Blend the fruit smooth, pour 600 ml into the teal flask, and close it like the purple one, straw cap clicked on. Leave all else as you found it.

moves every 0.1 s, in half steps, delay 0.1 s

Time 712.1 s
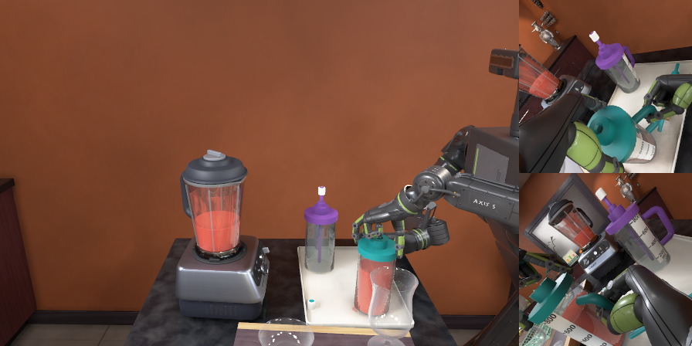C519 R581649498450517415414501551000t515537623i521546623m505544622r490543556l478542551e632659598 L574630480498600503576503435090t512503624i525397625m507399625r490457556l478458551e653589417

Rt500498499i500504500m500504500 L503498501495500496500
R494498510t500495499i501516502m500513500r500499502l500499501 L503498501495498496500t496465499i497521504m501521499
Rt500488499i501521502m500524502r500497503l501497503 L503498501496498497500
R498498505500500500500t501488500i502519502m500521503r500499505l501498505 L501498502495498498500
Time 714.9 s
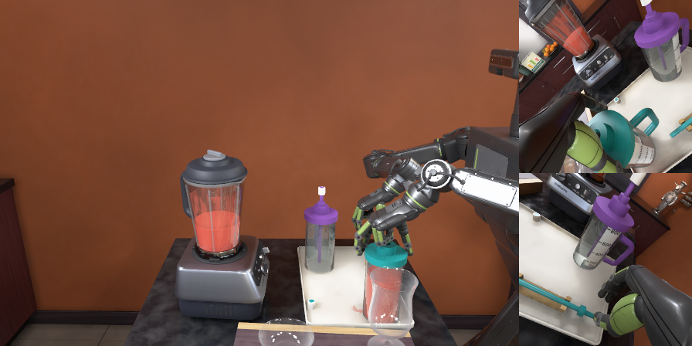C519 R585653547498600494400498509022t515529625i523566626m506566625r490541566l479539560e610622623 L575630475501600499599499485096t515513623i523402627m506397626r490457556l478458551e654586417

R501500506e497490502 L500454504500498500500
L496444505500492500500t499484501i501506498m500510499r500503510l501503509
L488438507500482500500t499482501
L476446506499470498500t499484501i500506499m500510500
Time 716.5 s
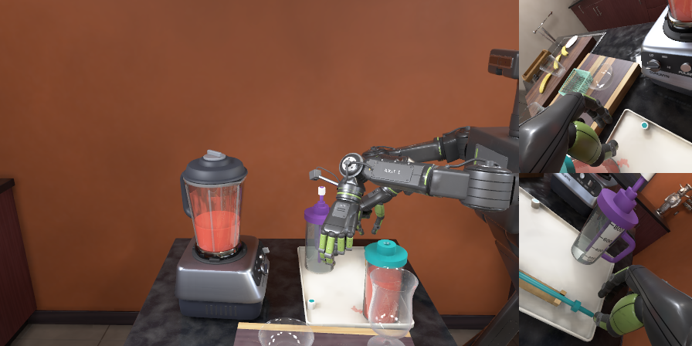C519 R585653549500600500400500507022t515529625i523566626m506566625r490541566l479539560e608619622 L544639480502600504546495589027t515473624i524432625m506431625r490460566l478461559e616583453

L460562506500450500500t500504501l500500501
L471548505500462500500
L481532504501474502500
L494516501501486502500
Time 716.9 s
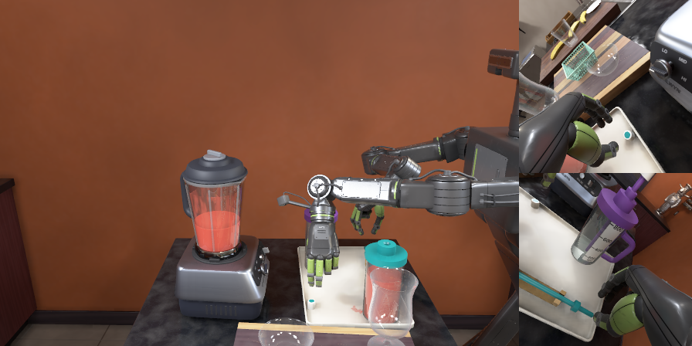C519 R585653549500600500400500507022t515529625i523566626m506566625r490541566l479539560e608619622 L535653482502600505510495599030t515476624i524431625m506430625r490460566l479461560e608594474

L502504499
hold
hold
hold
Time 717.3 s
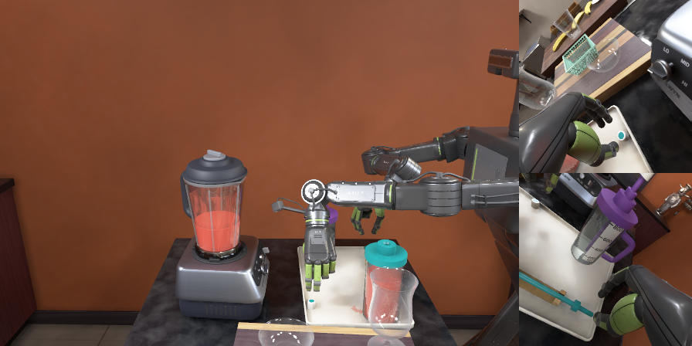C519 R585653549500600500400500507022t515529625i523566626m506566625r490541566l479539560e608619622 L534656482501600506504494600030t515476625i524431625m506430625r490460566l478461560e607596479

L503498501
hold
R502500499
hold
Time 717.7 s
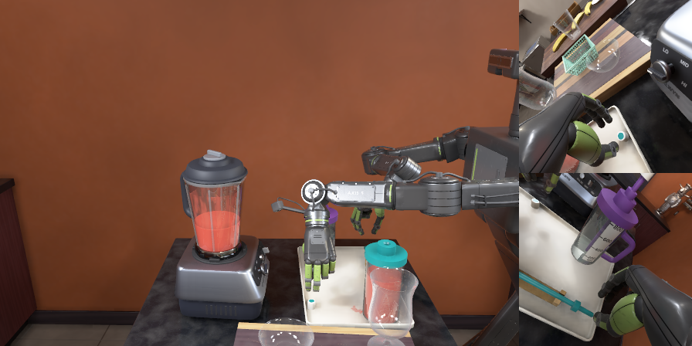C519 R585653549500600500400500507022t515529625i523566626m506566625r490541566l479539560e608619622 L534656482501600506504494600030t515476625i524431625m506430625r490460566l478461560e607597479

hold
hold
R503508501 L504506500500498500500
R503520501501498502500 L504518500501496502500
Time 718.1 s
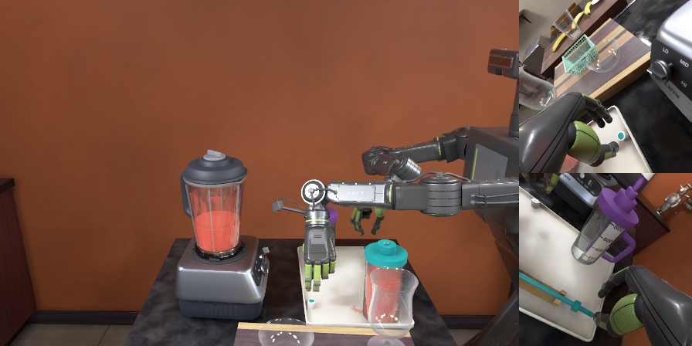C519 R585653549500600500400500507022t515529625i523566626m506566625r490541566l479539560e608619622 L534656482501600506504494600030t515476625i524431625m506430625r490460566l478461560e607597479

R503538501501496502500 L504532500501494502500
R503548501499496503500 L505540497501494502500
R505548502498496501500 L504538500
R504540503 L504532500500498500500
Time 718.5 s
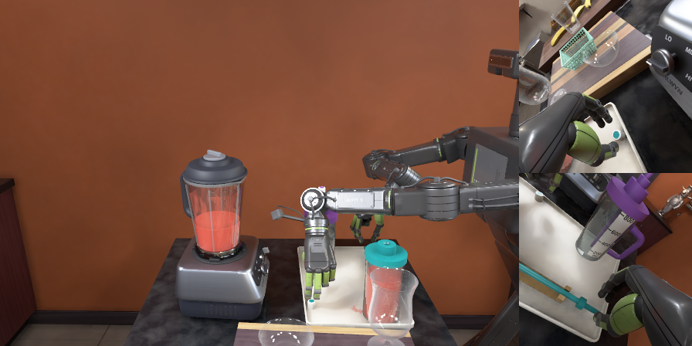C519 R585661549500600500400499505022t515529625i523566626m506566625r490541566l479539560e610623623 L534662482500600507500493600030t515476625i524431625m506430625r490460566l478461560e607601480

R503532501 L504526500
R502524499 L504522500
R502520499 L504512500
R502518499 L504508500
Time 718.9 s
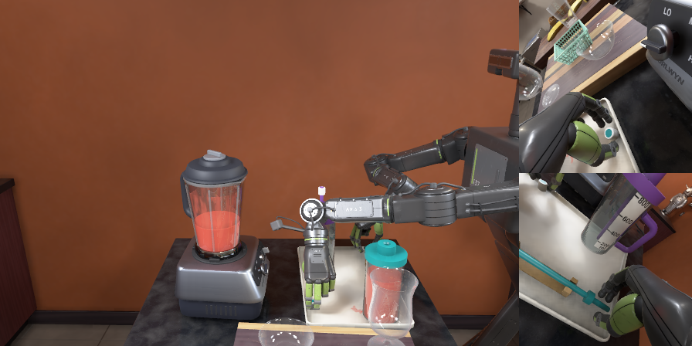C519 R585669549500600500400500504022t515529625i523566626m506566625r490541566l479539560e612627624 L534669482500600507499493600030t515476625i524431625m506430625r490460566l478461560e607605483

R503514501
R503508501
Rt500499500
hold
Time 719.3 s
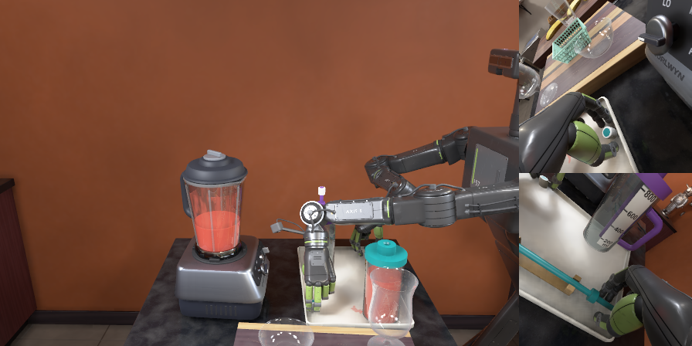C519 R586671549499600499400499504022t515529625i523566626m506566625r490541566l479539560e613628625 L534670482500600507499493600030t515476625i524431625m506430625r490460566l478461560e607606484

hold
hold
hold
Rt501498500
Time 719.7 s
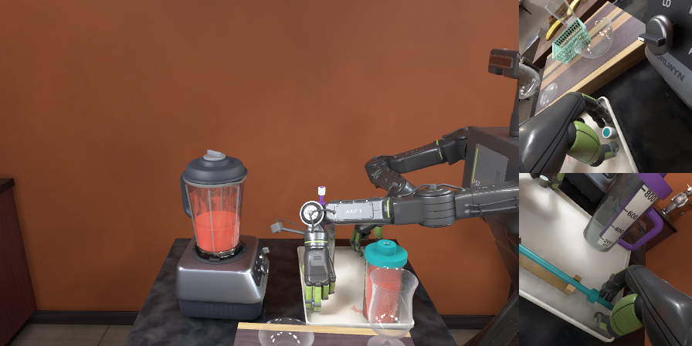C519 R586672549500600499400500504022t515528624i523566626m506566625r490541566l479539560e613628625 L534670482500600507499493600030t515476625i523431625m506430625r490460566l478461560e607606484

L505498497
Li501499501
R503506501
hold
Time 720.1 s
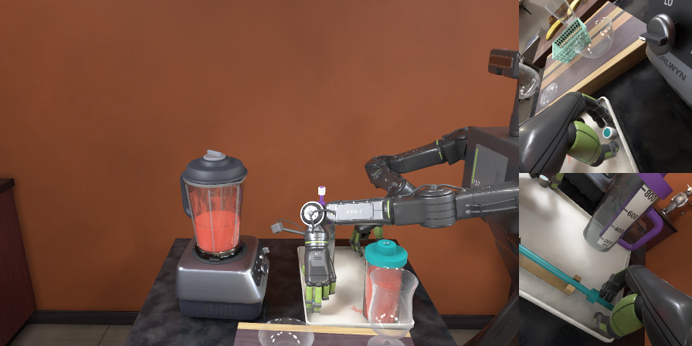C519 R585672549500600499400500504023t515528624i523566626m506566625r490541566l479539560e613628625 L534670481500600506499494600031t515476625i524431625m506430625r490460566l478461560e607606483

Li500500499
Ri501500500 Li499501499
R503502501 Lt500494500i499507500m500504501
R503494501t501499501 L501498502501502502500i500504500m500504500
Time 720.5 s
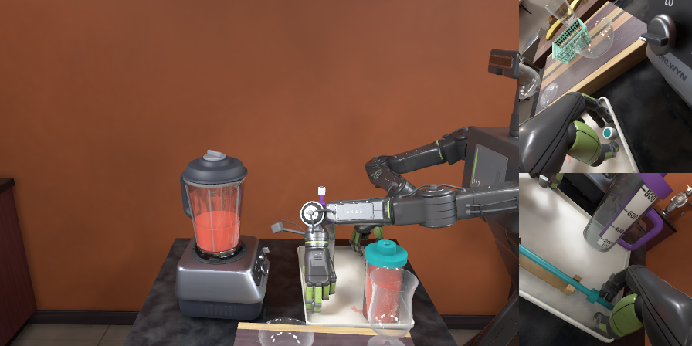C519 R585672549499600499400499504023t515528624i524566626m506566625r490541566l479539560e613628625 L534670481500600507499493600031t515476625i524431625m506430625r490460566l478461560e607606483

R502486499t500503501i500495500m500495500e493486499 L502498503t500494500i500505500m500505500
R502478499t500504500 Lt500495500i500506500m500506500
R502482499t500506500i499494500m500495500 Lt500495500
R503490501t500506500i500494500m500495500 Lt500495500i500507500m500505500
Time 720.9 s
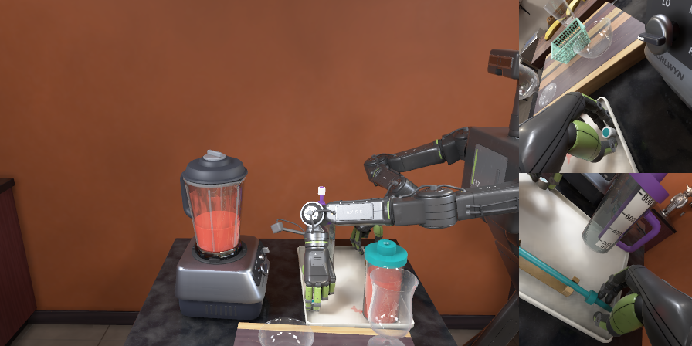C519 R585669549500600500400500504018t515530625i524562626m506562625r490541566l479539560e612626624 L534671482500600507500493600018t515469625i523436626m506436625r490460566l478461560e607605482

Ri500494500m500495500 Lt500499499i500508499m500501499
R500498500t499505500i500494500m500495500 Lt500495499i500504499m500502499r500500499l500500499
R500498500t499501500i500499500m500495500 Lt500489497i499504498m500504498r500500498l501500498
Rt500501499m500494499 Lt501484495i499506497m500506497r500500497l501500497
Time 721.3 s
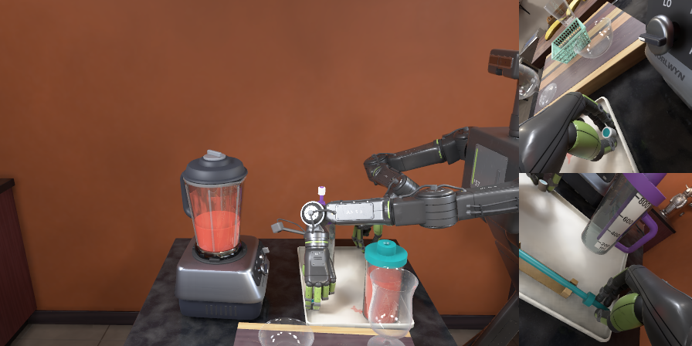C519 R585668549499600500400500504007t515534625i524556626m506557626r490541566l479539560e612626624 L534670482500600507500493600014t515469625i524441626m506439625r490460566l478461560e607605482

R503488501t500507498i499495499m500498499 L503490501i499507497m500507497r500500497
R503472501t501513496i499493498m500498498r500500498l500500498 L504478500i499508497m500508497r500500497l501500497
R503470501t501517495i498491497m500496497r500500497l501500497 L504468500r500500497
R503484501m499494497 L504468500t501489497i499506499m500507498r500500497l500500498e498480501
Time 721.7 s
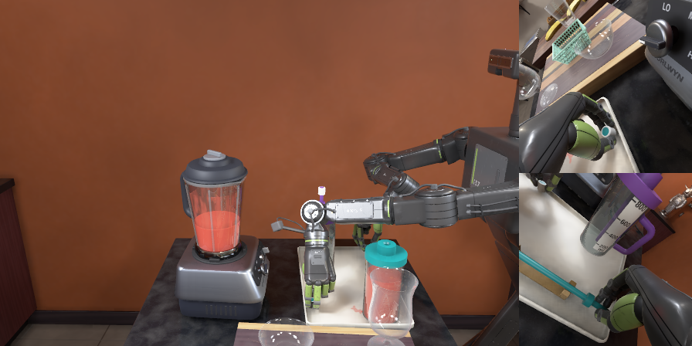C519 R585666549499600500400499504005t515535625i524555626m506555626r490541566l479539559e611625624 L534669482500600507500493600011t515466624i524441625m506439625r490460563l479461556e607604481

Rr500500497l501501497 L503476498t501490497i499505499m500506498r500500497l500500498
Rr500500497 L504486500l500500498
Rr500500497l500500498 Lr500499497l500499498
Rt502514495r500500497l500500498 Ll500499498
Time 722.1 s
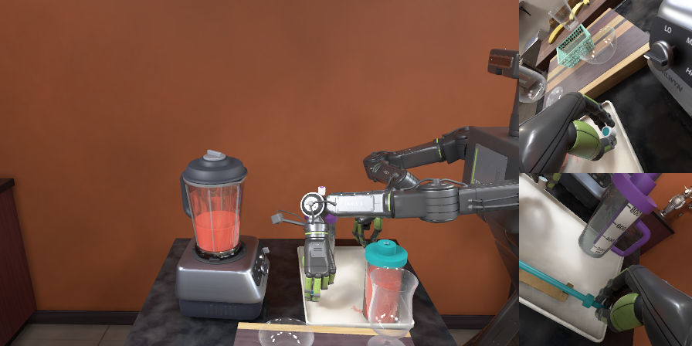C519 R585664549499600500400499504004t514536625i524554626m506556625r490540561l479540556e611624624 L534664482500600507500493600012t516466624i524441626m507439626r490460559l479461554e607601480

hold
Rr500501497l500501498
Lr500499499l500499499
L506498499
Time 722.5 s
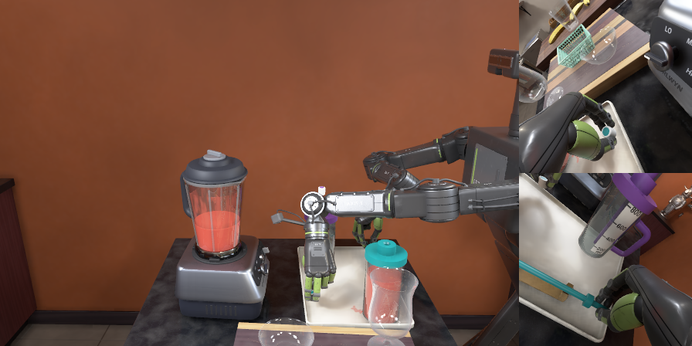C519 R585664549500600500400500504004t514536624i524554626m506556625r491541558l479540553e611624624 L534664482500600507500493600012t516466624i524441626m507439626r490459557l479460552e607601480

Rr499501499l500501498
Lr499498499
hold
Rt503514496r500501499
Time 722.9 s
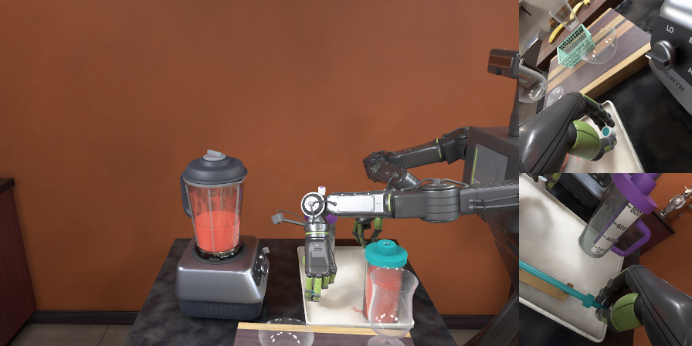C519 R585664549499600500400500504004t514536624i524554626m506556625r490542557l478542551e611624624 L534664482500600507500493600012t516466624i524441626m507439626r490458556l478459551e607601480

hold
L504488500
L504476500
L506464499500506500500
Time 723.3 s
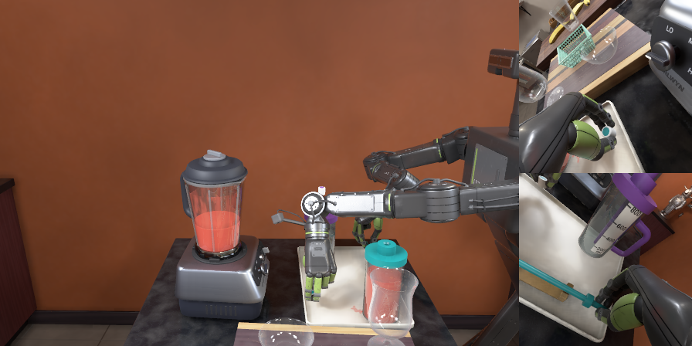C519 R585664549500600500400500504004t515536625i524554626m506555625r490543556l478542551e611624624 L534663482500600507500493600012t516466624i524441626m507439626r490457556l478459551e607600480

R502496499 L510456497500514500500
R502486499 L512450493500526500500
R503474498501498502500 L515452489502538499500
R505458493503496505500 L518458488500548500500e522462428
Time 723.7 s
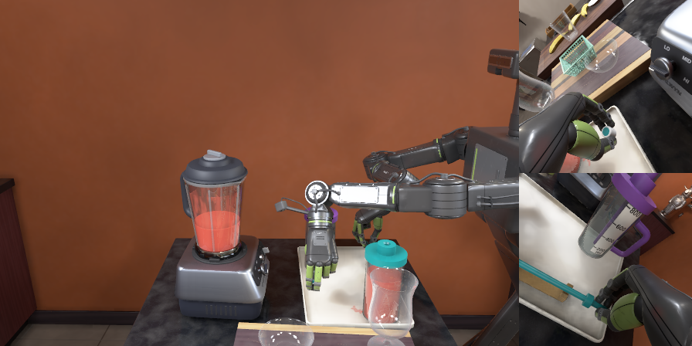C519 R585663549499600500400499504004t515536625i524554626m506555625r490543556l478542551e611624624 L535655481500600507511493599012t516466624i524441626m507439626r490457556l478459551e609595472

R505444484505492509500 L520462487500556500500e528464427
R501426469509484516500 L520466487500560500500e534476426
R502416458514476522500 L521468484500562500500e534482430
R503412448519470530500 L520468487500562500500e539482435
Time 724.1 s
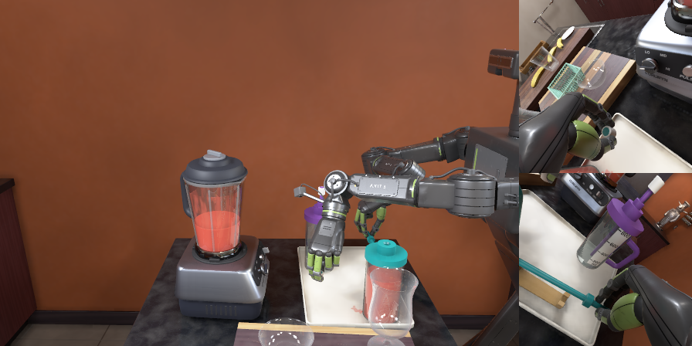C519 R585651545492600503400492497004t515536625i524554626m506555625r490543556l478542551e607617620 L539647478503600506550493587012t516466624i524441626m507439626r490457556l478459551e615587455

R503414439521466534500 L520470487500560500500e539488439
R503412436520464537500e482412444 L518466488501560502500e541494443
R503412436521464538500e490398453 L518466488500560500500e539494451
R503412439521462538500e499408457 L521466488500562500500
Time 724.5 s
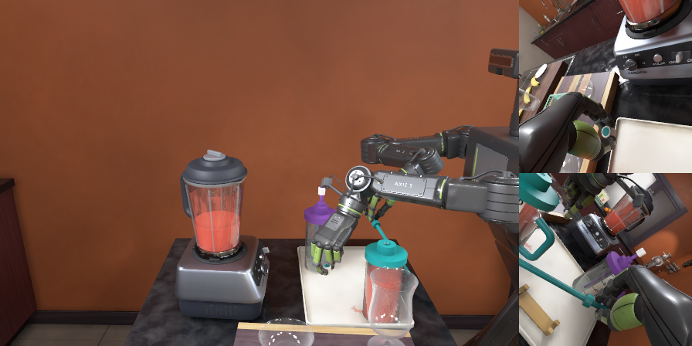C519 R584632533466593513409471470004t515536625i524554626m506555625r490543556l478542551e602601607 L542640475505600504583493555012t516466624i524441626m507439626r490457556l478459551e624584441

R501414440520462537500e504430466 L522466490500562500500
R502416442520464537500e507438471 L519468489500560500500
R502414442521464538500e511434475 L519466489500560500500
R501416440521462538500 L521470488500562500500
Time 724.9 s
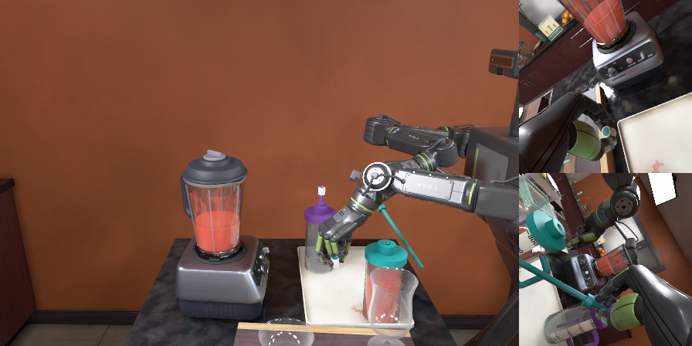C519 R583613519437577514433456441004t515536625i524554626m506555625r490543556l478542551e603583598 L546633472507600501599493512012t516466624i524441626m507439626r490457556l478459551e632583432

R501414440521462538500e510458490 L520466487500562500500t502490497
R500414443520462537500e510466494 L520466487500562500500
R498416444520462537500e513460499 L519468489498562501500
R498414444521462538500 L519470489498562501500
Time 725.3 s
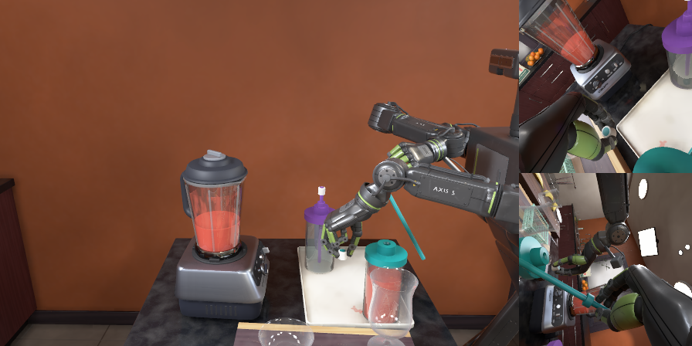C519 R582594504416554504466453418004t515536625i524554626m506555625r490543556l478542551e606572595 L550627468507600498594493466012t517467625i524441626m507439626r490457556l478459551e637585427

R498414444521462538500 L520468491500564500500
R498416444520462537500 L521468488500562500500
R497416445520462537500 L521468488498562501500
R495414446520462537500e521458497 L521468488498562501500
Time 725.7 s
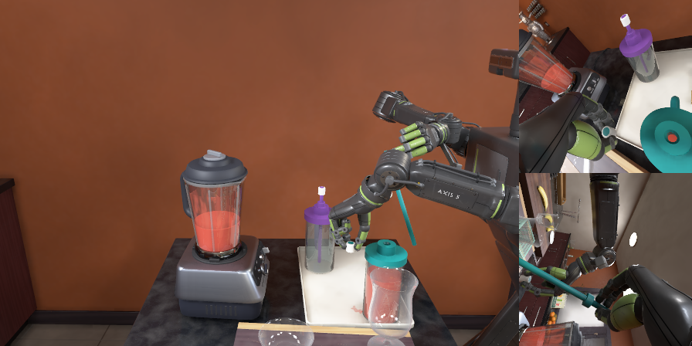C519 R580575491405529485503464407004t515536625i524554626m506555625r490543556l478542551e609563595 L554620465505600496569493428012t517467625i524441626m507439625r490457556l478459551e637586428

R495416446520462537500 L519468489500560500500t500489497i498506498
R496426452518466531500 L517472490500554500500t500488496i498507497
R496438461516472525500 L517476493498544501500t500490497i499506498
R497454474511480519500 L511482496498532501500t500490497
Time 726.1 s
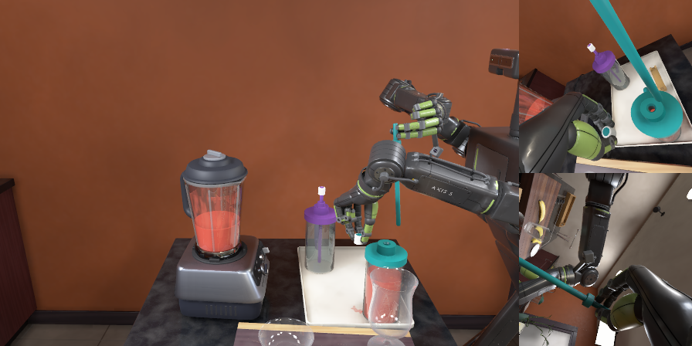C519 R579556477408508463536484408004t515536625i524554626m506555625r490543556l478542551e614554593 L558614462503600494531494405012t517467625i524441626m507439625r490457556l478459551e632585432

R500468484507486512500t502514495i498491496m500494497 L510488497500520500500e488488516
R500486496503492505500 L505494502500510500500
L504494503
hold
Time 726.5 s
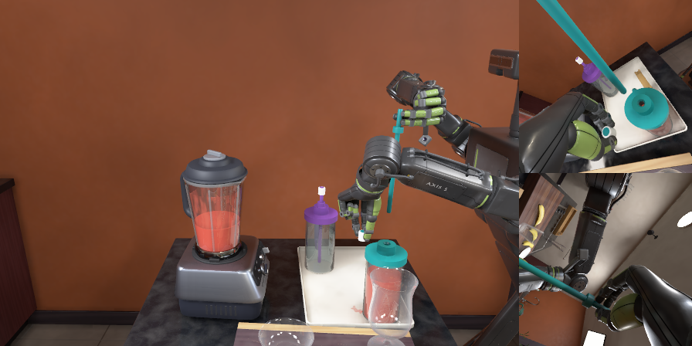C519 R578549472412501453547494412004t515535625i524554626m506555625r490543556l478542551e618549591 L559612461501600494514494401012t517467625i524441626m507439625r490457556l478459551e630583435

R502498503
hold
hold
hold
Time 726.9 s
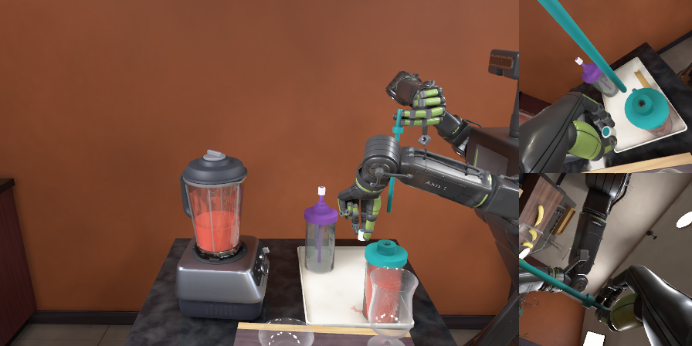C519 R578549472412501453547494412004t515535625i524554625m506555625r490543556l478542551e618549592 L559612461501600494514494401012t517467625i524441626m507439625r490457556l478459551e629583435

R505496504 L502498503
hold
R503498505
hold
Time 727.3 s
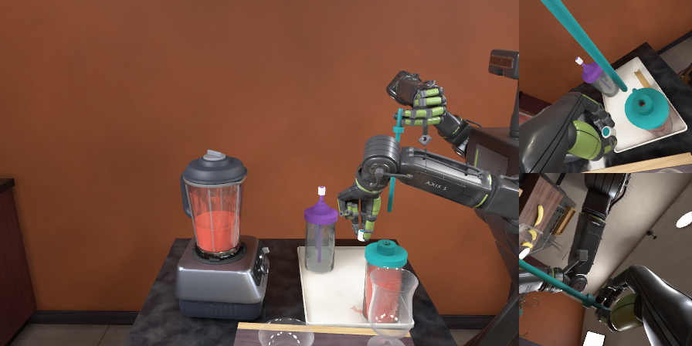C519 R578549472412501453547494412004t515535625i524554625m506555625r490543556l478542551e618549592 L559612461501600494514494401012t517467625i524441626m507439625r490457556l478459551e629583435

hold
R504508503
R503520505
R502534508502500499500
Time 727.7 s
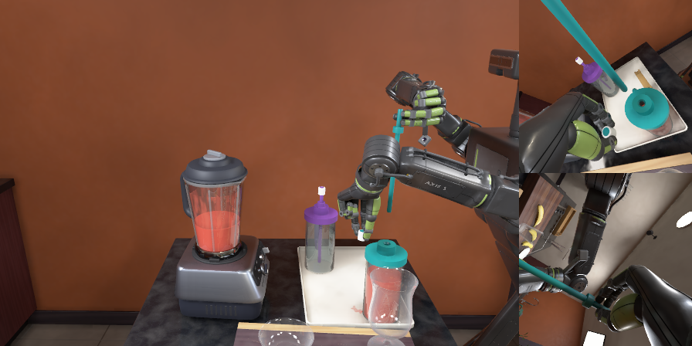C519 R578550472412501453547494412004t515535625i524554625m506555625r490543556l478542551e618550592 L559612461501600494514494401012t517467625i524441626m507439625r490457556l478459551e629583435

R500544509501500497500
R504546507501500497500
R504544507
R503536505
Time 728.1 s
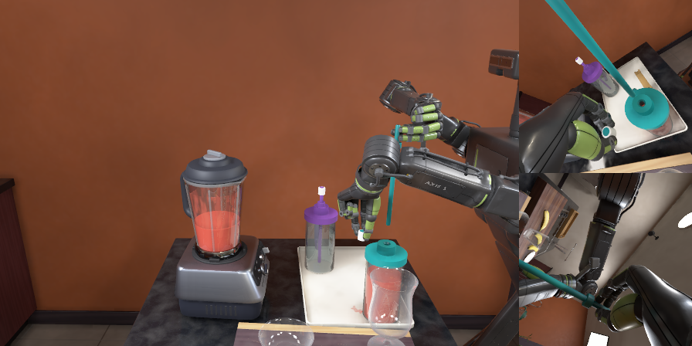C519 R578559474412503453547494412004t515535625i524554625m506555625r490543556l478542551e613556593 L559612461501600494514494401012t517467625i524441626m507439625r490457556l478459551e629583435

R502528503 L504498503
R504518503
R504512503 Lt499490497
hold
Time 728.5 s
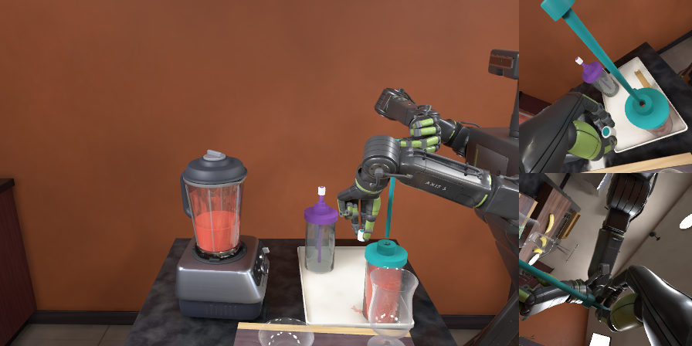C519 R578566474412503453547494412004t515535625i524554625m506555625r490543556l478542551e610562593 L559612461501600494514494401012t517467625i524441626m507439625r490457556l478459551e629583435

hold
hold
R502500503
R502502503
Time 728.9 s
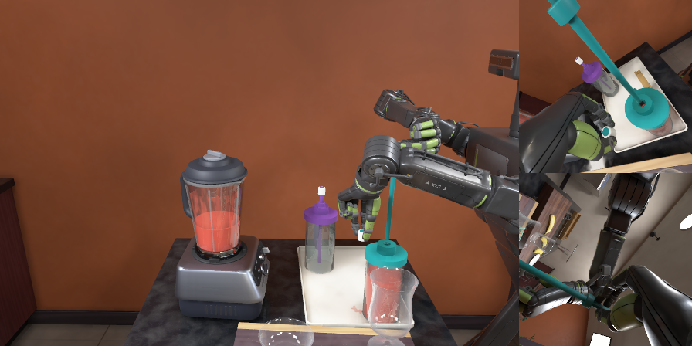C519 R578567474412503453547494412004t515535625i524554625m506555625r490543556l478542551e610563593 L559612461501600494514494401012t516467624i524441626m507439625r490457556l478459551e629583435

R502504503
R504504503
R504506503
R504508503
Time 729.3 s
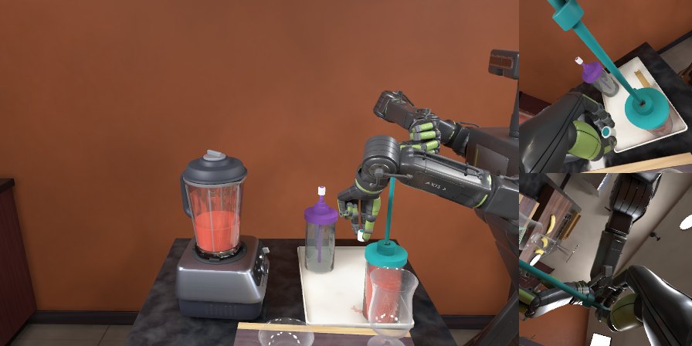C519 R578568474412503453547494412004t515535625i524554625m506555625r490543556l478542551e609564593 L559612461501600494514494401012t516467624i524441626m507439625r490457556l478459551e629583435

R505508504
R505506504501500497500
R502504503
R502502503500500500500
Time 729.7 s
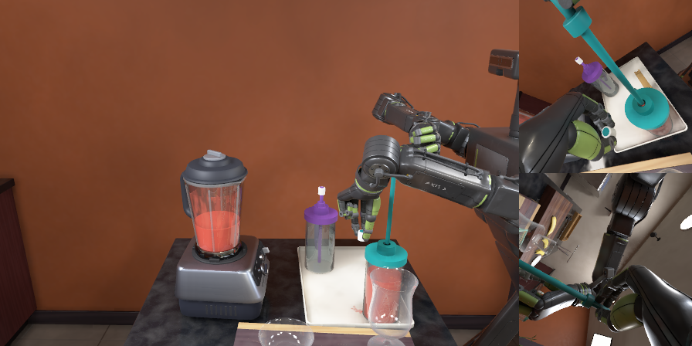C519 R579570474412504453547494412004t515535625i524554625m506555625r490543556l478542551e608565594 L559612461501600494514494401012t516467624i524441626m507439625r490457556l478459551e629583435

R504500503
hold
hold
R504500503
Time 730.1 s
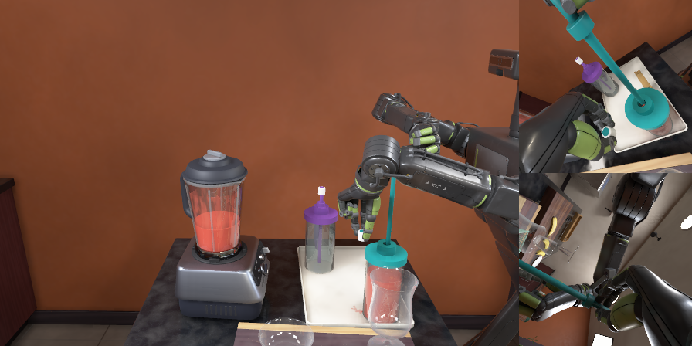C519 R579571474412504453547494412004t515535625i524554625m506555625r490543556l478542551e608566594 L559612461501600494514494401012t516467624i524441626m507439625r490457556l478459551e629583435

R504504503
R502512503e495510498
R502522503498500501500t504514496e492520498
R502536503
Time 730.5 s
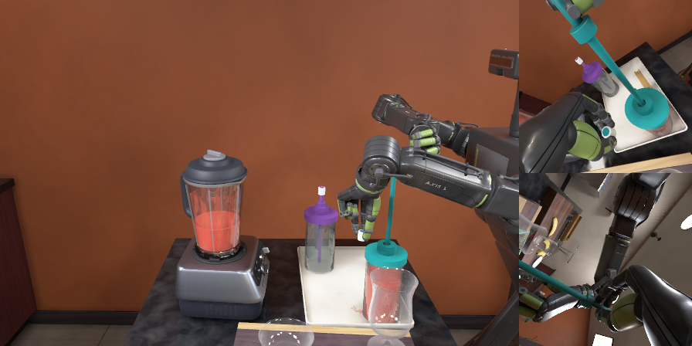C519 R579573474412504453547494412004t515535625i524554625m506555625r490543556l478542551e608567593 L559612461501600494514494401012t516467624i524441626m507439625r490457556l478459551e629583435

R501552502
R503564501
R504574503
R504576503
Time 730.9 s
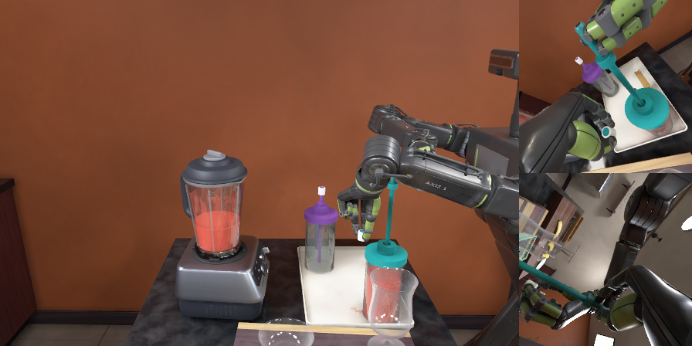C519 R578584474412504453547493412004t515535625i524554625m506555625r490543556l478542551e604577593 L559612461501600494514494401012t516467624i524441626m507439625r490457556l478459551e629583435

R502578503
R502576503
R502572503 Lt501490497i498505498
R504558503e501552497
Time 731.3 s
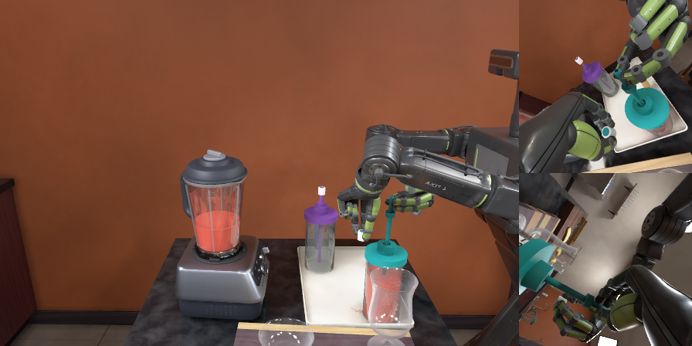C519 R578601474412504453547493412004t515535625i524554625m506555625r490543556l478542551e602593593 L559612461501600494514494401012t516467624i524441626m507439625r490457556l478459551e629583435

R503546501e502540495
R501534502e502532499
R502526503
R502514503
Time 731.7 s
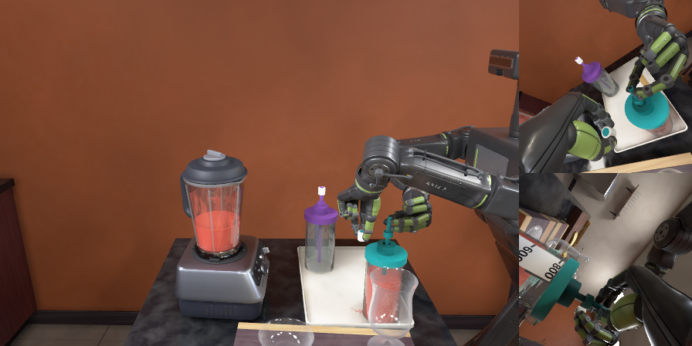C519 R578613474412504453547493412004t515535625i524554625m506555625r490543556l478542551e602603593 L559612461501600494514494401012t516467624i524441625m507439625r490457556l478459551e629583435

R504510503t502511497i498494498m500495498
Rt501504499i499498499m500498499
Rt500499500i500501500m500501500
Rt500497500i500503500m500503500
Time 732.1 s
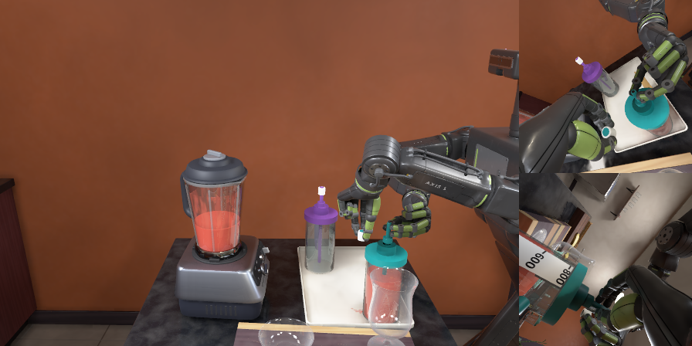C519 R579616474412504453547493412005t515534625i524554626m506555625r490543556l478542551e602606593 L559612461501600494514494401012t516467624i524441625m507439625r490457556l478459551e629583435

Rt500495500i500505500m500505500
Rt500491499i500512500m500510500r500500503l500498504
Rt500495499i500510500r500499504l500499503
Ri500506500m500505500r500498507l501498505
